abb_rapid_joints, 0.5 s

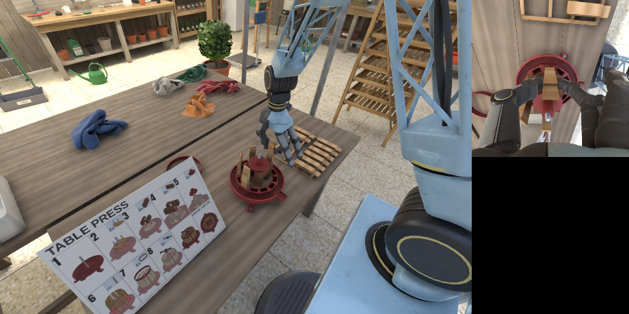R joints 5 26 -22 125 14 34 145, 519 -212 181, -4 -1 -100, -100 3 4, 23, tips 0 -24 176, 30 105 171, 0 22 178, -30 107 171. Torso joints 554. Camera 219 372 744, 46 -55 -70, -76 -65 2
MoveAbsJ [5.5,25.5,-21.6,125.3,13.9,33.6,144.8], vmax, fine, tool0;
g_MoveTo 22.7;
Set_thumb [0.0,-24.3,175.9];
Set_index [30.3,104.5,171.4];
Set_middle [0.0,21.6,177.6];
Set_ring [-30.3,106.9,170.8];
Set_torso [553.6];

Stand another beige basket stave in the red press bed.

MoveAbsJ [3.3,25.5,-22.7,126.4,13.1,31.2,147.2], vmax, fine, tool0;
g_MoveTo 8.0;
Set_thumb [0.0,-19.8,174.5];
Set_index [30.3,95.5,175.9];
Set_middle [0.0,13.0,174.9];
Set_ring [-30.3,101.6,173.1];
